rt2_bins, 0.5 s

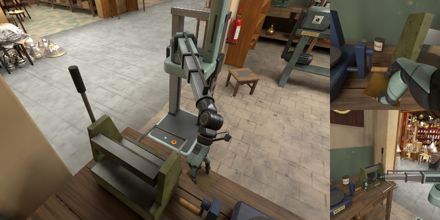R 760 480 111, 14 35 -93, 93 -36 0, 36, tips 16 13 124, 16 83 126, 6 45 62, -11 43 55. Camera 1136 544 781, -63 -41 -66, -54 84 0

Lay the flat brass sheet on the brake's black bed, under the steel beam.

0 117 108 169 128 128 128 200 128 128 128 128 128 128 128 128 128 128 128 128
